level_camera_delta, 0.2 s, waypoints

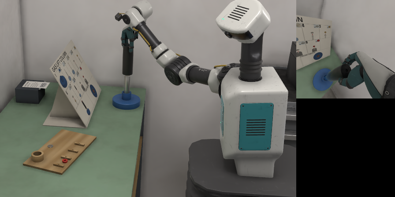R -61 606 1931, 0 100 0, -42 0 91, 41, tips 16 16 124, 24 72 125, 6 73 126, -10 42 56, -22 42 51. Base. Camera 1692, 2 41 91, 100 -5 0

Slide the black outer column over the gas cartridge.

R500511500500500500486t501522496i499490498m500489497r500500500l500500500 B500500500
